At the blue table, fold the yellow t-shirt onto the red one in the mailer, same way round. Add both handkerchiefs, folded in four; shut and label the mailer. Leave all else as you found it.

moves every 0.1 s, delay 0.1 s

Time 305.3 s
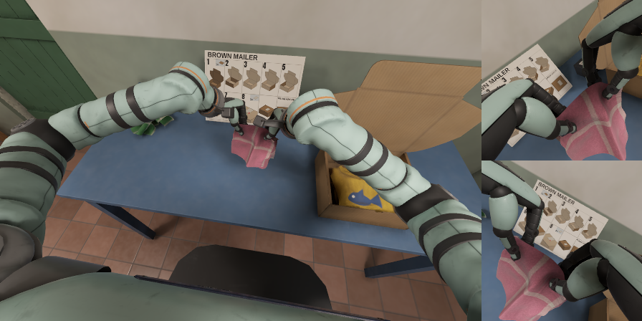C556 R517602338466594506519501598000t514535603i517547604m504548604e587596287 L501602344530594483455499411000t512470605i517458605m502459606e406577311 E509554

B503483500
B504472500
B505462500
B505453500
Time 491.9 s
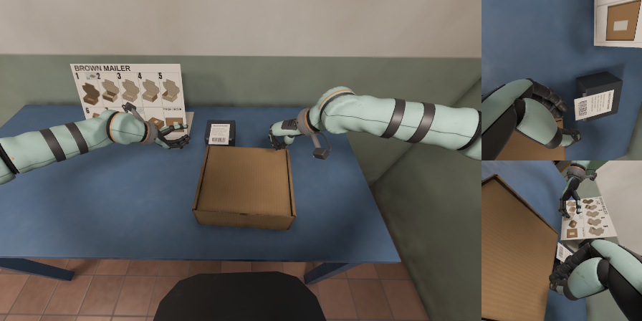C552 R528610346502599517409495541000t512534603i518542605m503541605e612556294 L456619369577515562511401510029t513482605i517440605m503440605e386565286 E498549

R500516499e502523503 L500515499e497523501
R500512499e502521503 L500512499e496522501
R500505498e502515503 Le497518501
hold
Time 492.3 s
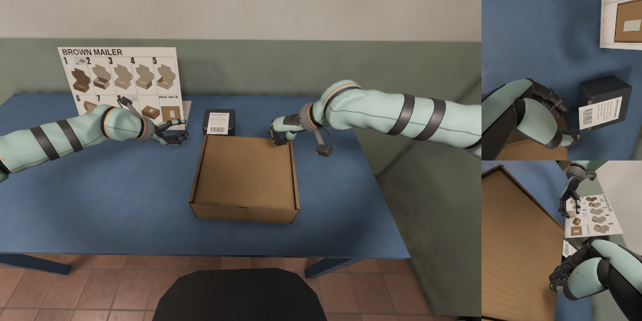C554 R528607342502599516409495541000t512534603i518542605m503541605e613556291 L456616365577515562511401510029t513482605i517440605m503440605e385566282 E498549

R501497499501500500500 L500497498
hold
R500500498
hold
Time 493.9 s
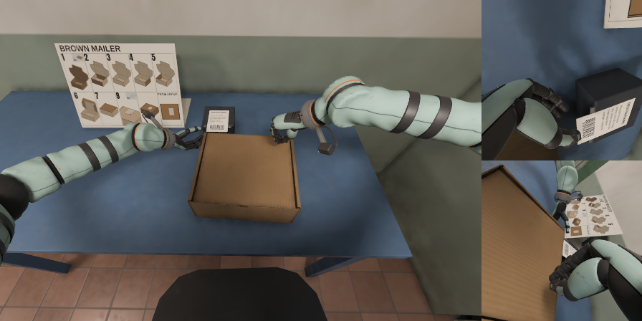C554 R528606341502598517409495541000t512534603i518542605m503541605e613557291 L467632372579505561504400503029t513482605i517440605m503440605e396582286 E498549

L513501508
L510499506
L506499503
hold
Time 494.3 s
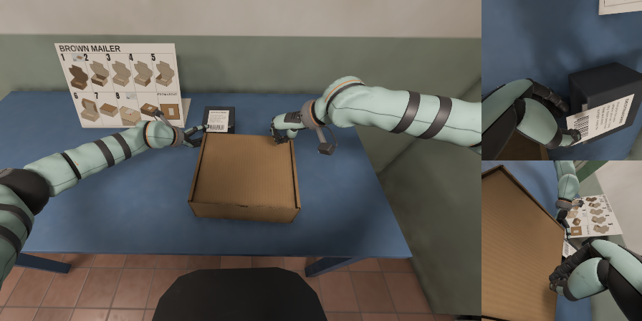C554 R528606341502598517409494541000t512534603i518542605m503541605e613557291 L472633376579505561504400503029t513482605i517440605m503440605e401584290 E498549

hold
hold
L502498501t500497500i500502500m500502500
L505498502t500494499i500503500
L506497502t500497500i500502500m500502500
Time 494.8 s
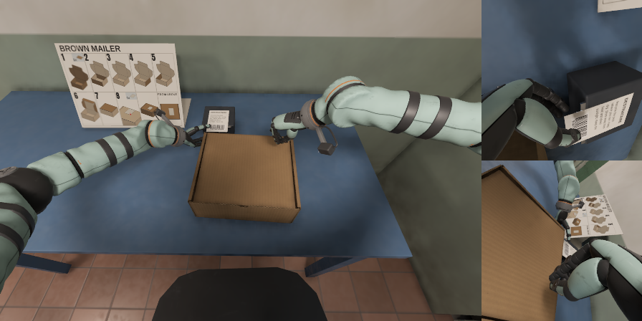C554 R528606341502598517409494541000t512534603i518542605m503541605e613557291 L472633377579505561504400503027t513481605i517441605m503440605e403584290 E498549

Rt501503500 L505497502t500497500i500501500
L504498501t501493498i500504499m500503499
L502498500t500498500i500501500m500501500
L501498500t500494498i500504499m500503499
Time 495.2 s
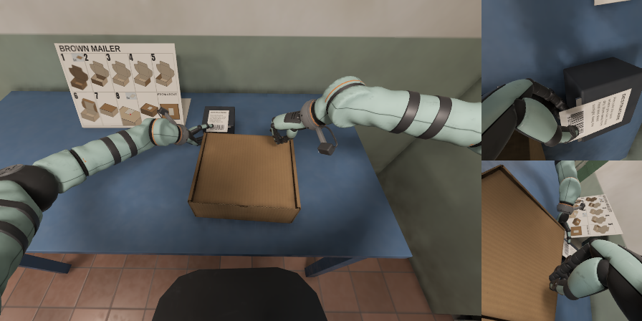C554 R528606341502598517409494541000t512534604i518542605m503541605e613557291 L474633378579505561504400503018t513475604i517444605m503443605e404584292 E498549

Lt500502500i500499500m501500500
Lt500503500i500500501m500501500
Lt500504501i500499501
Lt500500501i500501500m500502500
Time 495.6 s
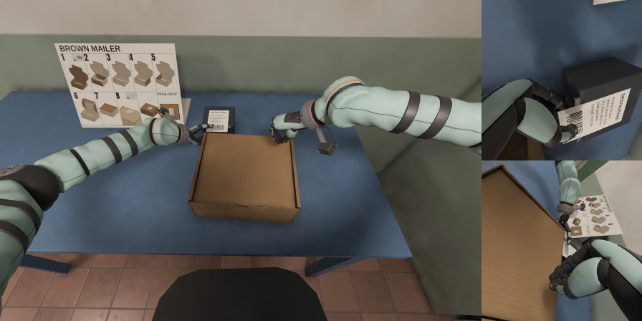C554 R528606341502598517409494541000t512535604i518542605m503541605e613557291 L475633378579505561504400503019t513475604i517444605m503444605e405584292 E498549

Lt500497501i500506500m500504501
Lt500496500m500504500
Lt500495500i500505500m500505500
Lt500495500i500506500m500506500
Li500506500m500505500
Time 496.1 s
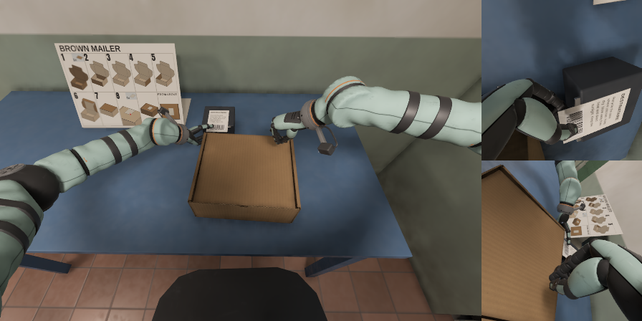C554 R528606341502598517409494541000t512535604i518542605m503541605e613557291 L475633378579505561504400503011t513473604i517449606m503448605e405584292 E498549

Lt500496500i500506500m500505500
Lt499495500i500506500m500506500
Lt499495500m500505500
Lm500502500
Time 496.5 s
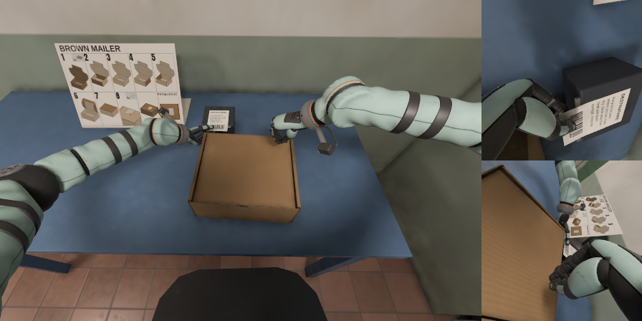C554 R528606341502598517409494541000t512535604i518542605m503541605e613557291 L475633378579505561504400503000t513468605i518455606m503455606e405584292 E498549

Lt501495498i500504499m500501499
Lt501489495i499506497m500502497
Lt502486493i499509496m501504497
Lt502487495
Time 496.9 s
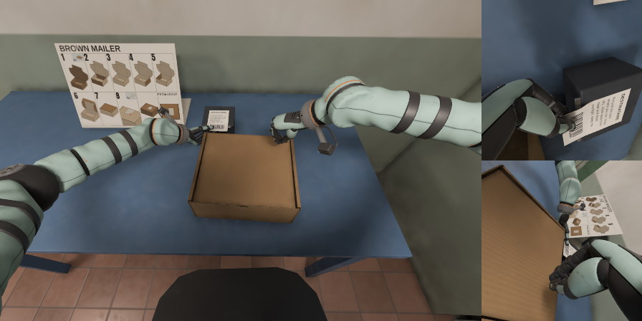C554 R528606341502598517409494541000t512535604i518542605m503541605e613557291 L475633378579505561504400503000t513467605i518458606m503456605e405584292 E498549

Li499510496
Ri500498499
L500496498498500500500
L500494498495500500500
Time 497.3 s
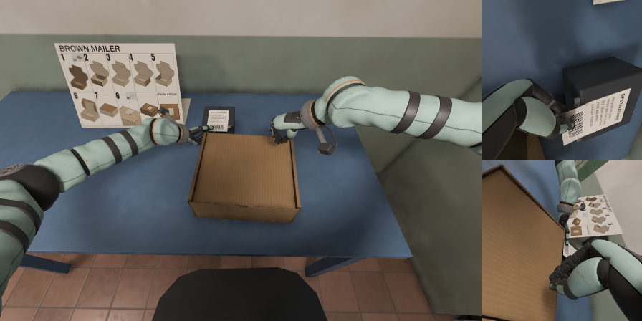C554 R528606341502598517409494541000t512535604i518542605m503541605e613557291 L475633378579505561504400503000t513466604i516457605m504457605e405584292 E498549

L500492498493500500500
L500492499492500501500
L500492499493500501500
L500492500493500500500
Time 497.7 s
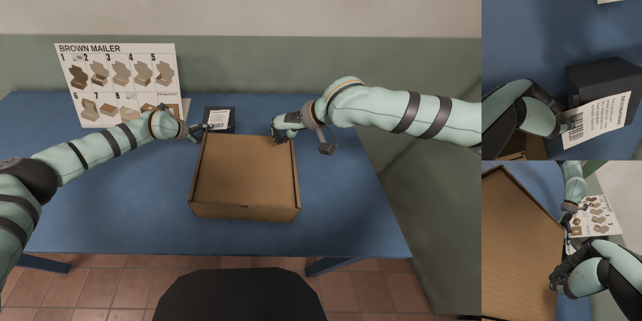C554 R528606341502598517409494541000t512535604i518542605m503541605e613557291 L475631378579512560504401513000t513466604i516458605m504457605e405581294 E498549

L499493501493500500500
L500492501494501500500
L500493501494500500500
L500492501495500501500
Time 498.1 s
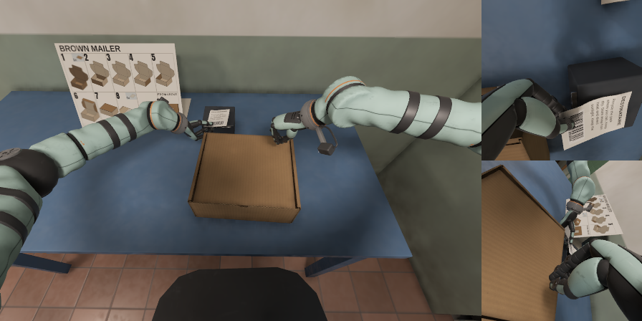C554 R528606341502598517409494541000t512535604i518542605m503541605e613557291 L475628379579518558505403523000t513466604i516458605m504457604e407578296 E498549

L500492501495500501500
L501493500495500500500
L500493500495500500500
L500493501496500500500
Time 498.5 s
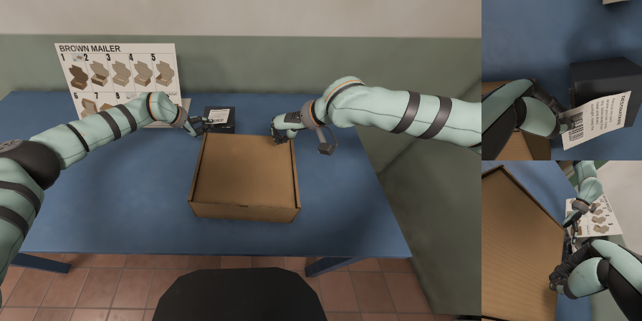C554 R528606341502598517409494541000t512535604i518542605m503541605e613557291 L475626380579523557505405531000t513466604i516458605m504457604e409575298 E498549

L500492501496500500500t501487495m499503499
L500492500496500500500
L500493500497500500500
L500493501497500500500
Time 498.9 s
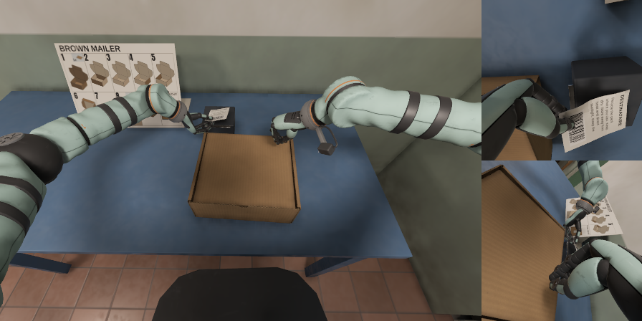C554 R528606341502598517409494541000t512535604i518542605m503541605e613557291 L475624380579527555505407538000t513466604i516458605m503457605e411572300 E498549

L500493501497500500500
L500493500497500501500
L500492500497500501500
L500492500498500500500
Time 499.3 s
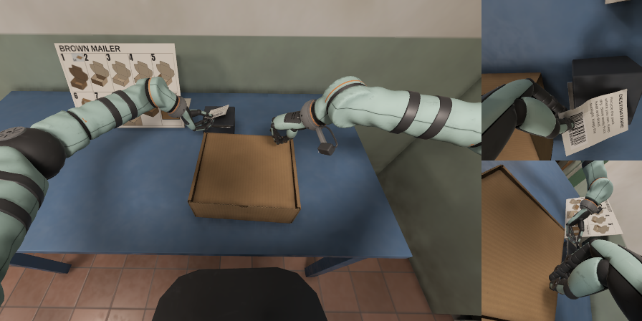C554 R528606341502598517409494541000t512535604i518542605m503541605e613557291 L475621381579530554506409542000t512466604i516458605m503457605e412570301 E498549

L500493500
L500493501
L500493500499500500500
L500493500
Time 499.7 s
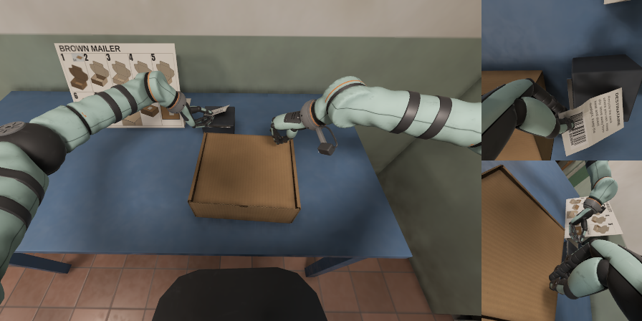C554 R528606341502598517409494541000t512535604i518542605m503541605e613557291 L475619382579531553506410544000t512466604i516458605m503457605e413569302 E498549

L499493500
L499493500
L500493500
L500493500
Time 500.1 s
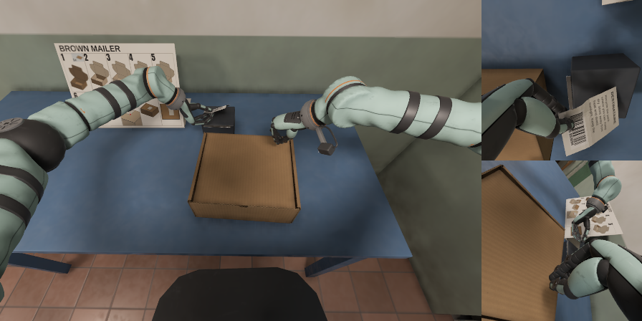C554 R528606341502598517409494541000t512535604i518542605m503541605e613557291 L475616383579531553506411545000t512466604i516458605m503457605e414567303 E498549

L500493500
L500493500
L500493500
L500493500
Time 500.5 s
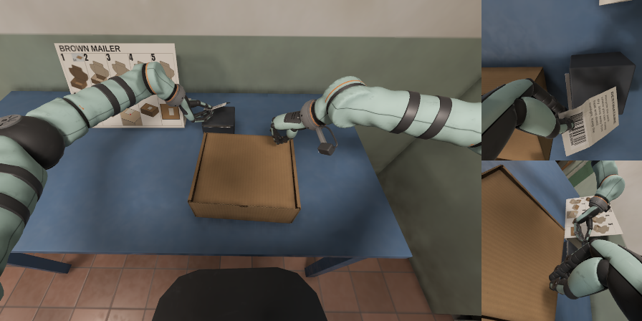C554 R528606341502598517409494541000t512535604i518542605m503541605e613557291 L475614383579531553506411545000t512466604i516458605m503457605e414566303 E498549

L500493499
hold
hold
L499492495501501502500
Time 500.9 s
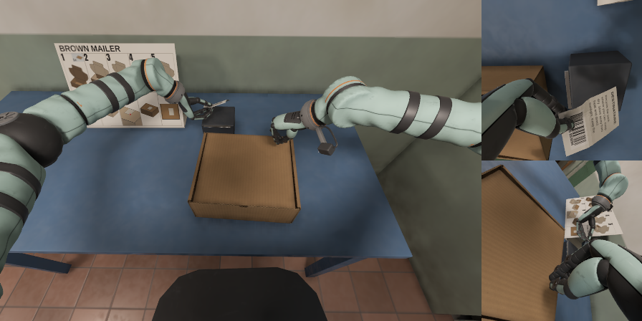C554 R528606341502598517409494541000t512535604i518542605m503541605e613557291 L475612384579531553506411545000t512466604i516458605m503457605e414565303 E498549

L500486491501502504500
L501481486502503506500
L502480482503504507500
L504483479503504506500
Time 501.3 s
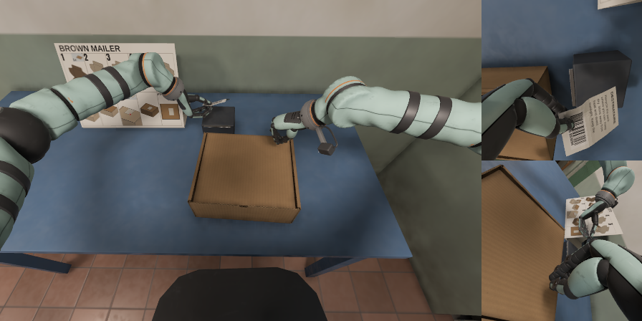C554 R528606341502599517409494541000t512535604i518542605m503541605e613557291 L475607380578535551512410543000t512466604i516458605m503457605e411560302 E498549

L507488476501502504500t500487495i501511496m501502499
L509492475501502504500
L511495474501502504500
L512497472501502503500i498506498m500504498
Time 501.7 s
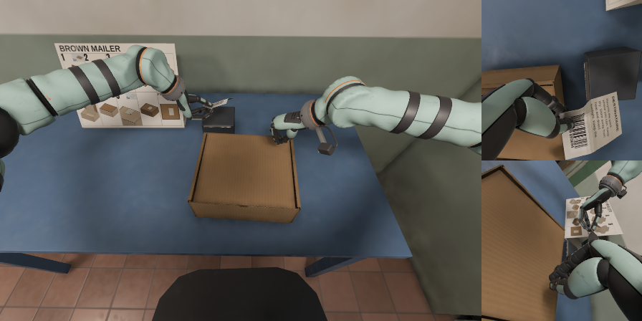C554 R528606341502598517409494541000t512535604i518542605m503541605e613557291 L478602371577539550521410539000t513465604i519459605m503456605e405555300 E498549

L512497472501503503500t502488495i498503499m500505498
L511496472501503503500
L511496473501502503500i498505498
L512497473501502504500
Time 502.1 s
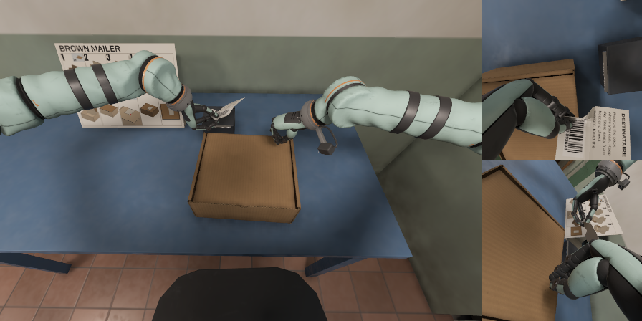C554 R528606341502599517409494541000t512535604i518542605m503541605e613557291 L483602359577542548526411536000t511464603i519459605m503456606e402552299 E498549

L512498472501502504500
L512498473501502503500t505489496i499508497
L512500473501502503500
L512502473
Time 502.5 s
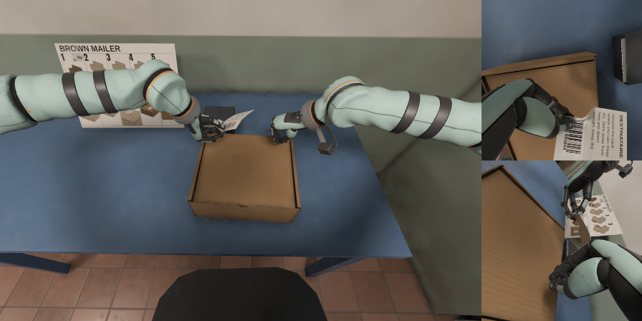C554 R528606341502599517409494541000t512535604i518542605m503541605e613557291 L488601347576545547532412534000t510464603i517459605m503456606e401549298 E498549

L512503474500501501500
L512505474500501501500
L513506474
L512506476500501501500
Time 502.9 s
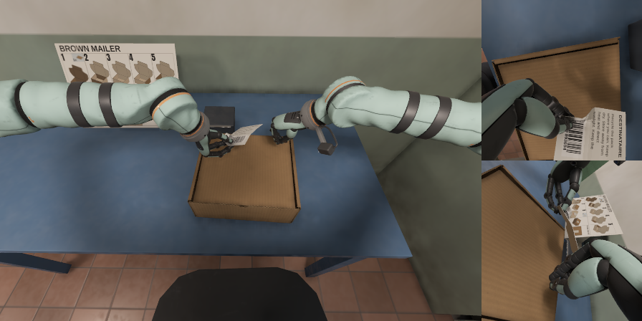C554 R528606341502598517409494541000t512535604i518542605m503541605e613557291 L494603336575547546535412532000t511464603i517459605m503456606e403549299 E498549

L510505478
L508503483t506489496
L506502488500500501500
L502500493
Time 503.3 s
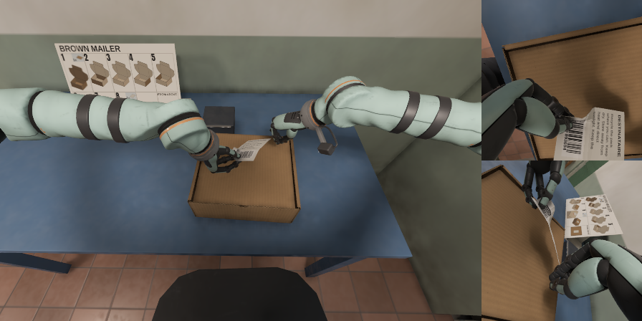C554 R528606341502598517409494541000t512535604i518542605m503541605e613557291 L499606327575548546536412532000t511464604i517459605m503456606e406551301 E498549

Ri500497499 L500499497
hold
hold
Lt507488496m501505497
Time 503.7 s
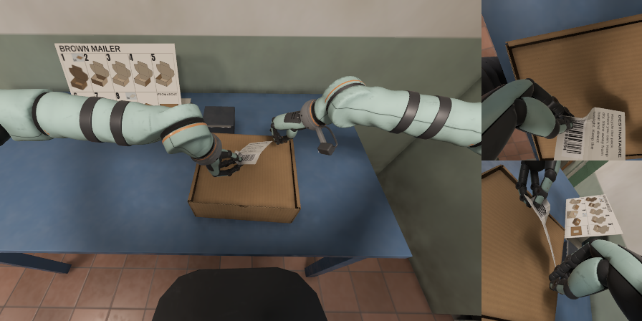C554 R528606341502598517409494541000t512535604i519542605m503541605e613557291 L499606325574548546537413532000t511464604i517459605m503456606e407551302 E498549

hold
L500499500
hold
hold
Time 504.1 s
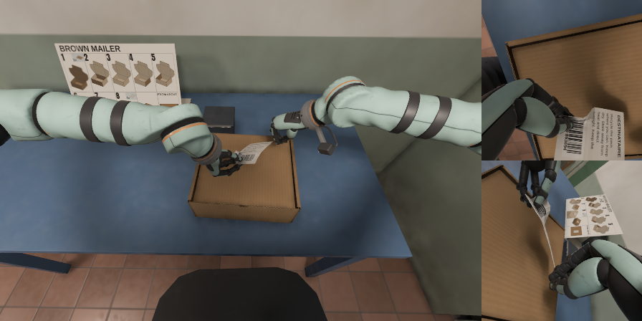C554 R528606341502598517409494541000t512535604i519542605m503541605e613557291 L499606325575548546537413532000t511465604i517459605m504456605e407551302 E498549

hold
R502499499499498501500 L500498498501499502500
R504499499499497502500 L501497498501497505500
R506499499499495504500 L502497498500496508500
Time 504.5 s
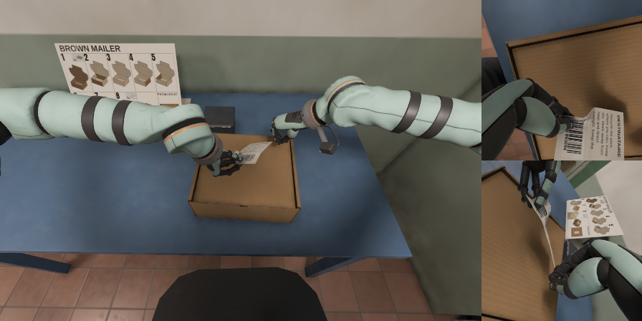C554 R528606341500599516408494539000t512535604i519542605m503541605e613557291 L500606325573550547538413532000t511465604i517459605m504456605e408550302 E498549

R507499499498493505500 L503497498500495509500t508488495m500506497
R508499500498493505500 L504496497500495510500
R508499501499494505500 L503496497500495511500
R508500500498494505500t501503499i499497499 L503496497500495511500
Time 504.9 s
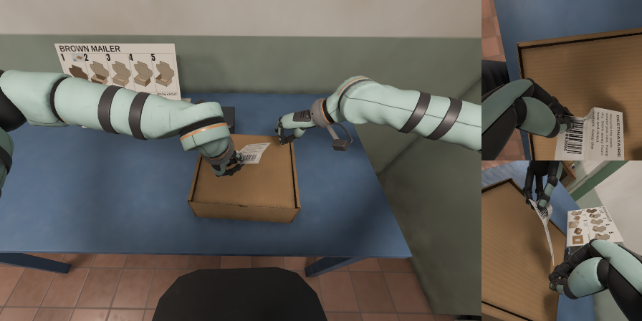C554 R531606342492599514406488531000t512535604i519542605m503541605e616558288 L500606325561559552548420535000t512465604i517459605m504457605e415546305 E498549

R507500500498493505500 L503497497500494510500
R504501500499493505500 L503497497500494510500
R500503500499494504500 L502498497500495510500
R496506501499494504500 L502498498501495510500
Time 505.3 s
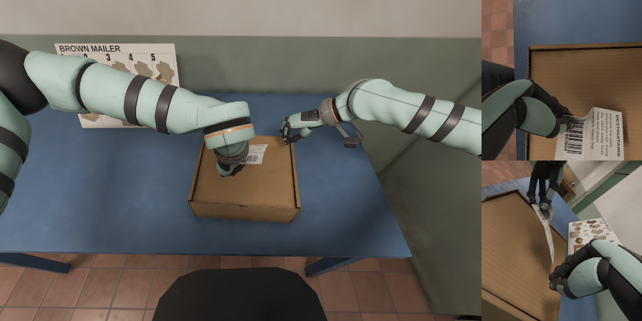C554 R534607342483598510404481521000t512535604i518542605m503541605e617561286 L501605324546568557557428540000t512465604i517459605m503457605e426540308 E498549

R494507501499494504500 L502498498501495510500
R494507500498495504500i499498499 L502498497500495510500
R495507500498495504500 L503498497500494510500
R494507500499495504500 L503499498500495510500
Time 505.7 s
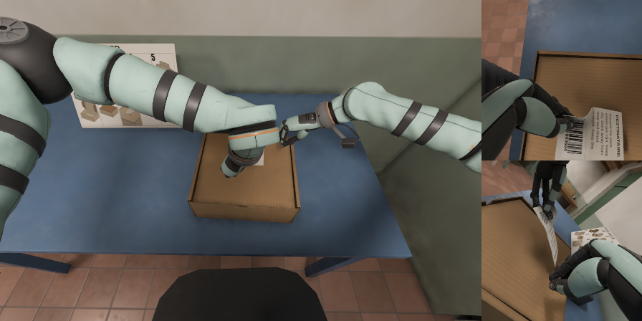C554 R531611343476597505404476514000t512535604i518542605m503541605e615567287 L502605323531574560564438544000t512465604i517459605m503457605e437536309 E498549

R494505500500495503500 L502499498500496509500
R495503500499496502500i500497499 L501499498500496507500
R497503500499498502500 L500498498501497504500
R498501499500499501500 L500498498501499502500
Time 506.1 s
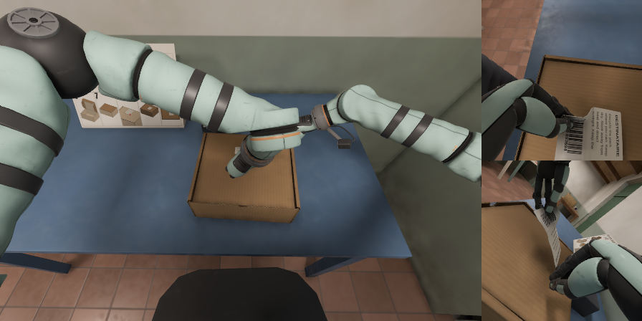C554 R529613343471596502405471507000t512535604i518542605m503541605e612572288 L503606323517577562569446549000t512465604i517459605m503457605e446534308 E498549

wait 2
Rt501502499
Ri500498499
hold
R499498500
hold
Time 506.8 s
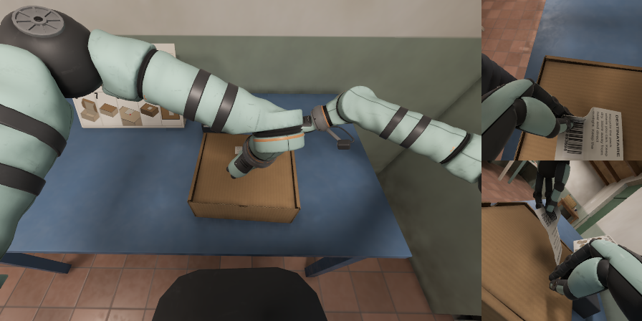C554 R529614343471596502405471507000t512535604i518542605m503541605e612573288 L503605323516577562569446549000t512465604i517459605m503457605e448533308 E498549

R498498499
hold
hold
hold
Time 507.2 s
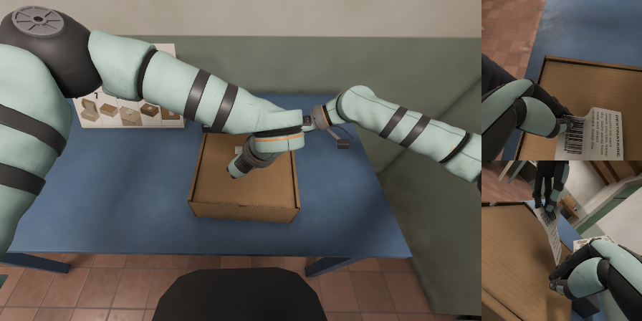C554 R529614343471596502405471507000t512535604i518542605m503541605e611573289 L503605323516577562569446549000t512465604i517459605m503457605e448533308 E498549

L495502500500503498500
L491506502500505497500
L489507503500505496500
L489508502500505497500
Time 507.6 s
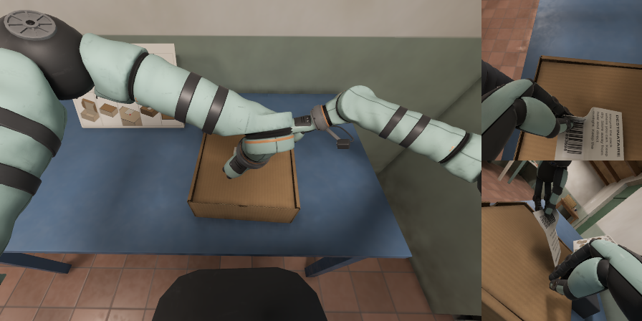C554 R529614343471596502405471507000t512535604i518542605m503541605e611573289 L501608324521576561570444545000t512465604i517459605m503457605e445534309 E498549

R496498499 L493510499503503498500
R494498499 L498510497506501499500
R490497499 L499510496507500499500
R487497500e492497508 L499510495507500499500
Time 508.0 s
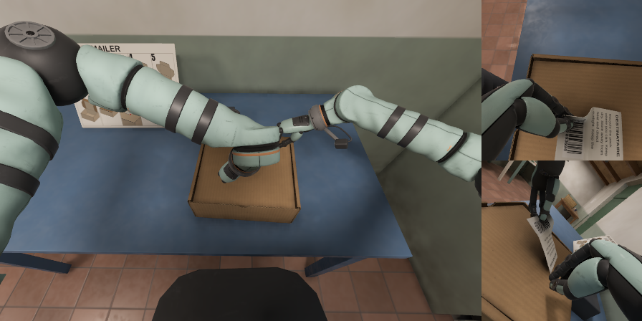C554 R527613343471596502405471507000t512535604i518542605m503541605e611573289 L499612324526572564570440539000t512465604i517459605m503457605e442537309 E498549

R486498500 L499509496507500500500
R487499500 L499507496507500500500
R490500499 L499505496507500499500
R493500499 L499504497506500499500
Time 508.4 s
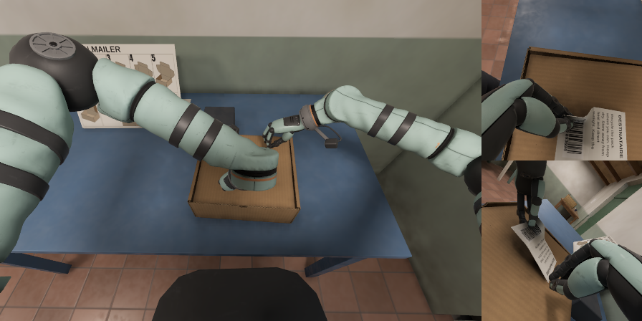C554 R522614344471596502405471507000t512535604i518542605m503541605e608572292 L499617323526565572569436533000t512465604i517459605m504457605e444539310 E498549

Ri499497499
R498499499
hold
hold
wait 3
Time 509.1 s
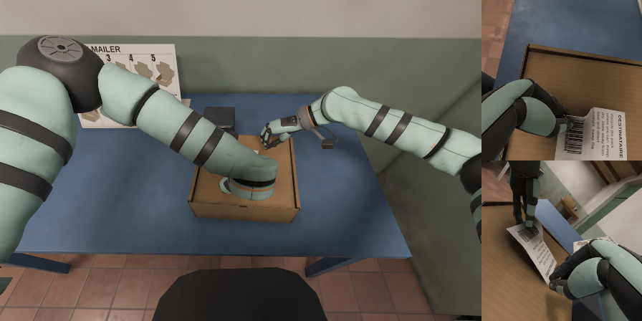C554 R521614344471596502405471507000t512534604i518542605m503541605e607573293 L499618323526562574569434530000t512465604i517459605m504457605e445540310 E498549

L498499499
hold
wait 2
R492499500i500498499
R485500500
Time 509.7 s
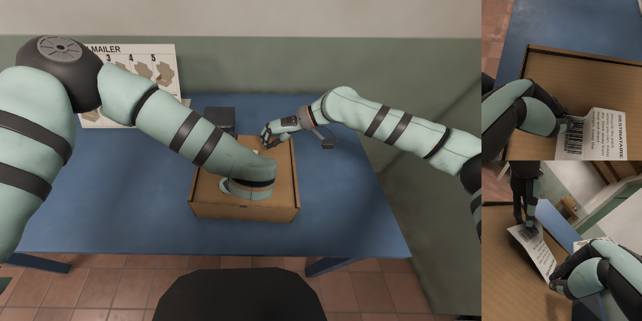C554 R521614344471596502405471507000t512534604i518542605m503541605e607573293 L499618323526562574569434530000t512465604i517459605m504457605e445540310 E498549

R480502500
R477504500
R478505501i500498500
R481507500
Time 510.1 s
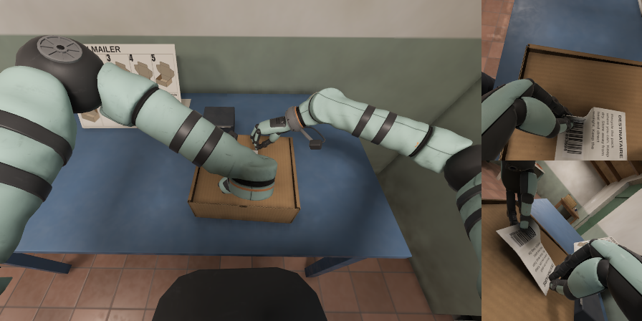C554 R513616345471596502405471507000t512534604i518542605m503541605e602574296 L499618323526562574569434530000t512465604i517459605m504457605e445540310 E498549

R486507499
R491505499
R496503499
R498500499
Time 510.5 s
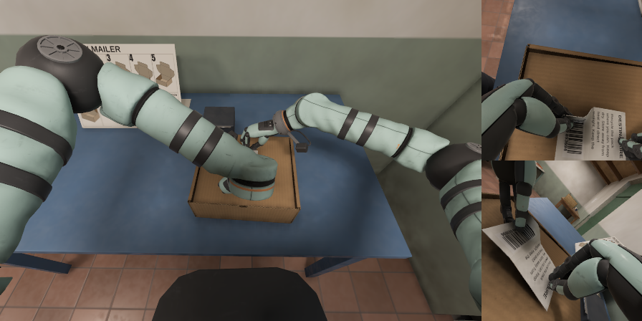C554 R507619345471596502405471507000t512534604i519542605m503541605e597577298 L499618323526562574569434530000t512465604i517459605m504457605e445540310 E498549

Ri499498499
Li499507497
hold
R500501499
